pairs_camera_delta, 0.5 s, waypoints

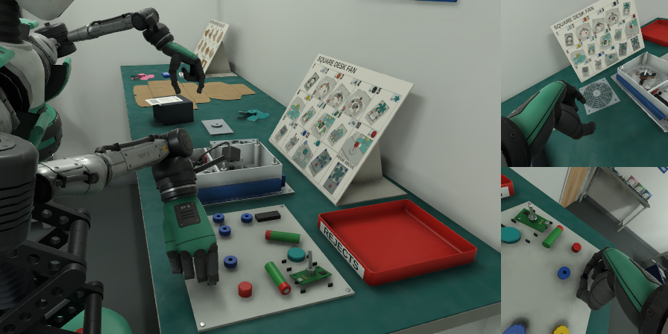R -71 181 644, 7 89 45, 34 41 -85, 3, tips 18 34 106, 18 58 108, 6 44 68, -10 40 61, -21 40 55. L -175 -221 1109, 5 99 13, -98 7 -20, 28, tips 15 -17 124, 15 -76 125, 7 -44 74, -10 -40 66, -21 -39 60. Base. Camera 433, 2 -91 -42

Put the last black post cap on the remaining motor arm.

R: position x=+16 y=-65 z=+51 rotation rx=+0.1 ry=-5.2 rz=-2.4 grip=-3 thumb thumb_x=+0 thumb_y=+2 thumb_z=-1 index index_x=+0 index_y=-3 index_z=-1 middle middle_x=+0 middle_y=+0 middle_z=-1 ring ring_x=+0 ring_y=+1 ring_z=-1 little little_x=+0 little_y=+1 little_z=-1 | L: position x=+0 y=+0 z=+0 grip=+1 thumb thumb_x=+0 thumb_y=+0 thumb_z=+0 index index_x=+0 index_y=+0 index_z=+0 middle middle_x=+0 middle_y=+0 middle_z=-1 ring ring_x=+0 ring_y=+0 ring_z=+0 little little_x=+0 little_y=+0 little_z=+0
